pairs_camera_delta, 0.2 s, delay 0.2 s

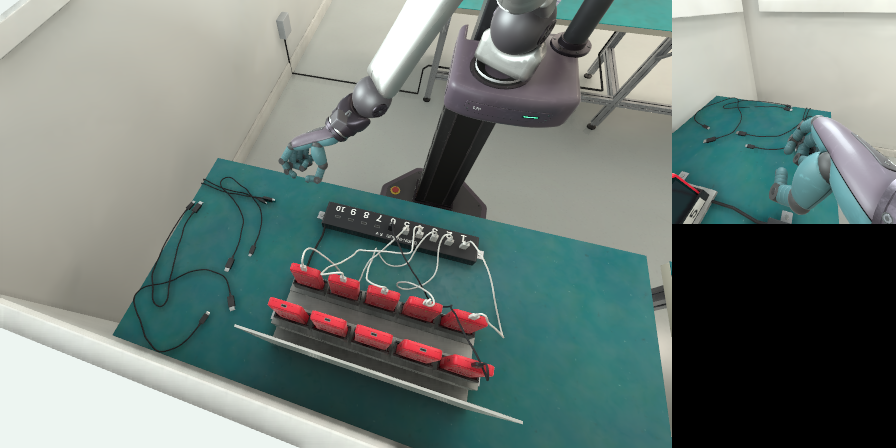R -80 -98 701, -19 85 48, -93 -31 18, 10, tips 18 29 106, 17 65 108, 6 43 74, -10 40 66, -21 39 59. Base. Camera 754, -6 -45 -89

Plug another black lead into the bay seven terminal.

position x=-96 y=+75 z=+32 rotation rx=+20.5 ry=+3.9 rz=-4.2 grip=+1 thumb thumb_x=+0 thumb_y=+0 thumb_z=+0 index index_x=+0 index_y=-1 index_z=+0 middle middle_x=+0 middle_y=+0 middle_z=+0 ring ring_x=+0 ring_y=+0 ring_z=+0 little little_x=+0 little_y=+0 little_z=+0 | base forward=+0 left=+0 turn_left=+0.0
